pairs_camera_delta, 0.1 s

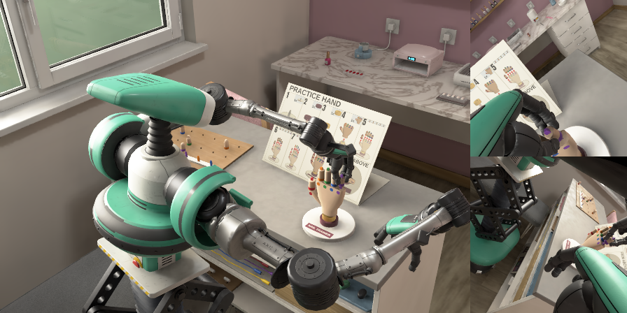R 378 238 1221, 6 84 53, -70 -35 62, 65, tips 15 7 124, 24 87 126, 7 87 125, -10 41 66, -21 39 60. L 301 65 1486, 8 85 52, -70 42 -57, 8, tips 14 -36 124, 25 -59 126, 6 -58 125, -10 -43 56, -22 -42 51. Base. Camera 1037, -5 -85 -52

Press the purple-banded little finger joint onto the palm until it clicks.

R: position x=+0 y=+0 z=+0 grip=+1 thumb thumb_x=+0 thumb_y=+0 thumb_z=+0 index index_x=+0 index_y=+0 index_z=+0 middle middle_x=+0 middle_y=+0 middle_z=+0 little little_x=+0 little_y=+1 little_z=-1 | L: position x=+0 y=+3 z=+1 rotation rx=+0.0 ry=+0.0 rz=+0.1 grip=-8 thumb thumb_x=+3 thumb_y=-21 thumb_z=-8 index index_x=-3 index_y=+13 index_z=-5 middle middle_x=-1 middle_y=+9 middle_z=-5 ring ring_x=+0 ring_y=+0 ring_z=-1 little little_x=+1 little_y=+0 little_z=+1 | base forward=+0 left=+0 turn_left=+0.0
